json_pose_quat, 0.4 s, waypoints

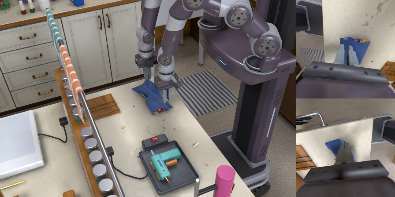R 408 -159 859, 1 -1 -100, -100 -2 -1, 2. L 386 16 846, 0 0 -100, 100 1 0, 14. Base. Camera 823 1033 1780, -25 -72 -64, -93 36 -4
{"right": {"position": [0.408, -0.159, 0.859], "rotation": [0.000, -0.713, 0.701, -0.004], "gripper": 0.002}, "left": {"position": [0.386, 0.016, 0.846], "rotation": [0.003, -0.702, -0.712, 0.001], "gripper": 0.014}, "base": [0.000, 0.000, 0.000]}

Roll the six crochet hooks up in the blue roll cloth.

{"right": {"gripper": 0.004}, "left": {"position": [0.381, 0.016, 0.834], "gripper": 0.019}}
